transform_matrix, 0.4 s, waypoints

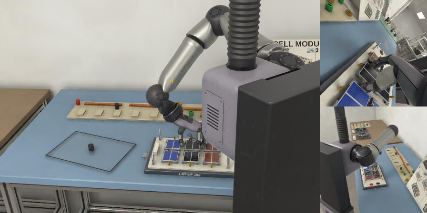R 292 -35 32, 0 -3 -100, -65 -76 2, 50, tips 13 8 105, 20 70 105, 5 70 105, -8 34 55. Base. Camera -560 570 694, 77 -45 -45, -52 -85 -5
matrix: 0.762 -0.647 0.001 0.292 -0.647 -0.762 -0.032 -0.035 0.022 0.024 -0.999 0.032; gripper: 0.050; thumb: 0.013 0.008 0.105; index: 0.020 0.070 0.105; middle: 0.005 0.070 0.105; ring: -0.008 0.034 0.055
base: 0.000 0.000 0.000

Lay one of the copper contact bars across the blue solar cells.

matrix: 0.762 -0.647 0.001 0.292 -0.647 -0.762 -0.032 -0.035 0.021 0.024 -0.999 0.082; index: 0.020 0.071 0.105
